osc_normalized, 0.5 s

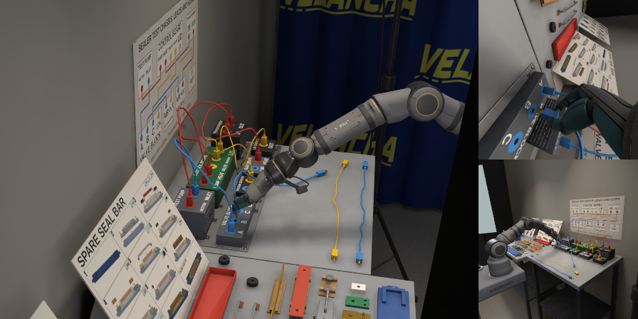R 716 178 80, 66 -24 -71, 34 94 0, 4, tips 13 28 104, 14 50 105, 5 38 53. Base. Camera 453 1684 969, 15 -88 -44, -98 -19 3

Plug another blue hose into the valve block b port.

[0.006, 0.000, -0.036, -0.147, -0.141, 0.011, 1.00, 0.000, 0.000, 0.000, 0.000, 0.000, 0.000, 0.000, 0.000, 0.000, 0.000, 0.000, 0.000]
